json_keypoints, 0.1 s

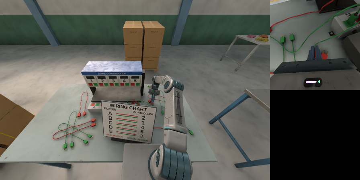R 573 -17 45, -70 18 -69, 24 97 0, 3. Base. Camera 5 151 766, 71 1 -70, 1 -100 0
{"arm": {"points": [657.1, -38.2, 128.0, 570.6, -28.4, 44.6, 576.2, -5.9, 44.7]}, "base": [0.0, 0.0, 0.000]}

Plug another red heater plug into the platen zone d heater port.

{"arm": {"points": [652.5, -36.0, 123.6, 565.5, -28.4, 40.2, 571.7, -2.6, 40.3]}}
